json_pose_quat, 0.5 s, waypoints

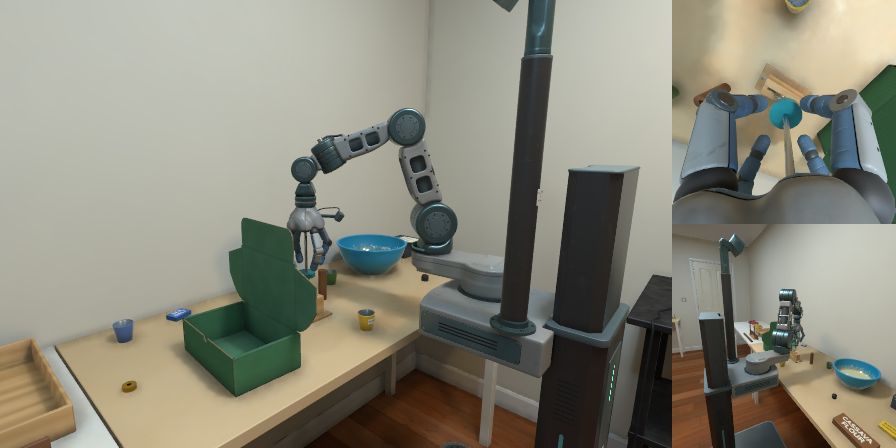R 487 248 175, 0 0 -100, 25 97 0, 65, tips 0 -42 158, 41 0 157, 0 42 157, -42 0 157. Base. Camera -332 977 504, 68 -71 -20, -72 -69 0
{"arm": {"position": [0.487, 0.248, 0.175], "rotation": [0.001, 0.124, 0.992, -0.001], "gripper": 0.065, "thumb": [0.000, -0.042, 0.158], "index": [0.041, 0.000, 0.157], "middle": [0.000, 0.042, 0.157], "ring": [-0.042, 0.000, 0.157]}, "base": [0.000, 0.000, 0.000]}

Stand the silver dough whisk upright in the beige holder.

{"arm": {"position": [0.487, 0.247, 0.263], "rotation": [-0.001, 0.126, 0.992, -0.001], "gripper": 0.055, "thumb": [0.000, -0.036, 0.158], "index": [0.036, 0.000, 0.157], "middle": [0.000, 0.037, 0.158], "ring": [-0.037, 0.000, 0.158]}}
